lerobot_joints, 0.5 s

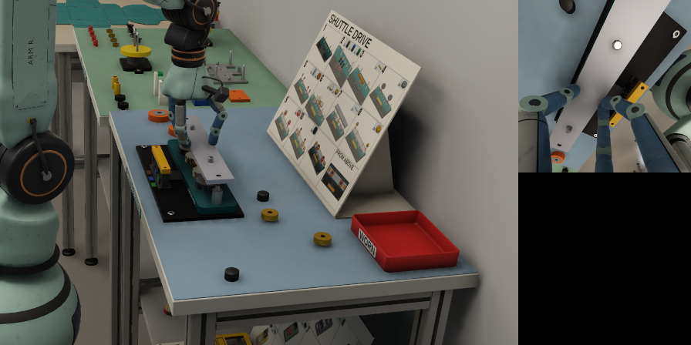R joints -26 -17 129 -6 56 -151, 252 120 85, 3 2 -100, -100 1 -3, 23, tips 0 -48 147, 5 1 146, -5 0 146. Torso joints 147. Base. Camera -56 -1230 639, 29 87 -40, 96 -29 8
{"j1.pos": -26.3, "j2.pos": -17.4, "j3.pos": 129.3, "j4.pos": -5.7, "j5.pos": 55.9, "j6.pos": -150.6, "grip.pos": 16, "thumb_x.pos": 0.0, "thumb_y.pos": -48.4, "thumb_z.pos": 146.5, "index_x.pos": 4.8, "index_y.pos": 0.6, "index_z.pos": 145.9, "middle_x.pos": -4.6, "middle_y.pos": 0.5, "middle_z.pos": 146.2, "t1.pos": 147.0, "forward.pos": 0.0, "left.pos": 0.0, "turn_left.pos": 0.0}

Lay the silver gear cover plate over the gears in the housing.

{"j1.pos": -25.8, "j2.pos": -16.2, "j3.pos": 131.5, "j4.pos": -5.9, "j5.pos": 52.4, "j6.pos": -150.7, "grip.pos": 30, "thumb_x.pos": 0.0, "thumb_y.pos": -17.5, "thumb_z.pos": 138.5, "index_x.pos": -30.1, "index_y.pos": -17.5, "index_z.pos": 111.0, "middle_x.pos": 30.4, "middle_y.pos": -17.6, "middle_z.pos": 110.2, "t1.pos": 147.0, "forward.pos": 0.0, "left.pos": 0.0, "turn_left.pos": 0.0}
